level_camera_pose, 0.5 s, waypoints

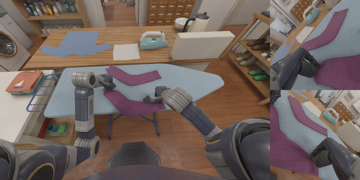R 127 511 280, 0 100 0, -5 0 100, 0, tips 15 35 124, 21 47 125, 4 47 125, -13 47 122, -28 49 109. L -154 511 363, 0 100 0, -27 0 -96, 0, tips 14 -36 123, 21 -46 124, 6 -46 124, -12 -47 122, -28 -49 110. Base. Camera 769, 0 83 56, 100 0 0
R532628320500600500495500600000t500500500i500500500m500500500r500500500l500500500 L462628341500600500473500404000t500500500i500500500m500500500r500500500l500500500 B500500500

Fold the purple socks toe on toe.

R529611327499600507492493599000t505538480i496479489m501490494l500500499 L459611344502600507477508403000t506464482i497520489m499510496
